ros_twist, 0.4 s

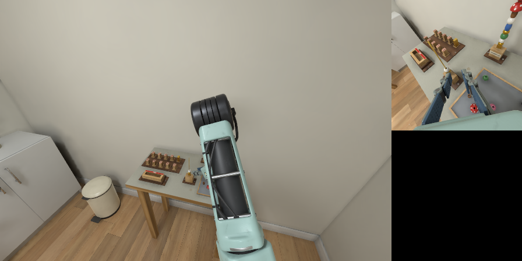R 601 -50 101, 66 33 -67, 45 -89 0, 31. Base. Camera 7 113 754, 83 -21 -52, -25 -97 0

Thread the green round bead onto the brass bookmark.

twist: {linear: {x: 0.081, y: -0.158, z: -0.082}, angular: {x: 0.00, y: 0.00, z: 0.00}}
gripper: {position: 0.031}
cmd_vel: {linear: {x: 0.000, y: 0.000}, angular: {z: 0.000}}
